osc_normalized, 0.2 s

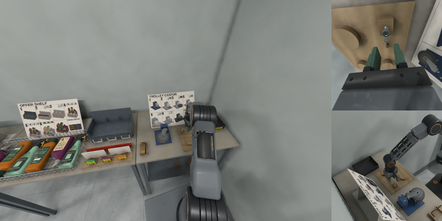R 565 -221 892, 0 0 -100, 100 0 0, 34. Base. Camera 22 141 1582, 74 -23 -63, -30 -96 0

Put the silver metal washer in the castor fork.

[0.003, -0.012, -0.070, 0.001, 0.000, 0.032, 0.30, 0.000, 0.000, 0.000]
